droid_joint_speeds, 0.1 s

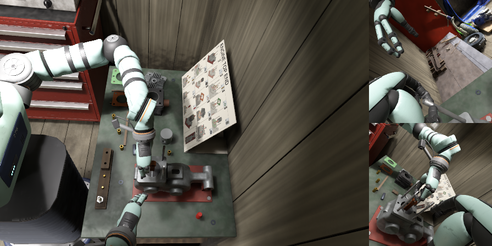R joints 65 76 -23 112 135 -82 7, 475 -184 1081, 7 20 -98, 37 91 21, 81, tips 13 -10 103, 18 89 104, 3 90 105. L joints 99 47 -65 99 119 -68 13, 489 -32 1017, 1 -4 -100, -19 98 -4, 0, tips 15 -33 91, 15 -48 91, 5 -36 54. Torso joints 189. Base. Camera 512 -331 1797, 12 51 -85, 99 -2 13

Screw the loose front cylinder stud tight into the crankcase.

[0.00, 0.00, 0.00, 0.01, 0.00, 0.00, 0.01, 0.00, 0.000, 0.000, 0.000, 0.000, 0.000, 0.000, 0.000, 0.000, 0.000, -0.14, -0.29, 0.25, -0.55, 0.90, -0.67, -1.22, 1.00, 0.000, 0.000, 0.000, 0.000, 0.000, 0.000, 0.000, 0.000, 0.000, 0.000, 0.000, 0.000, 0.00]
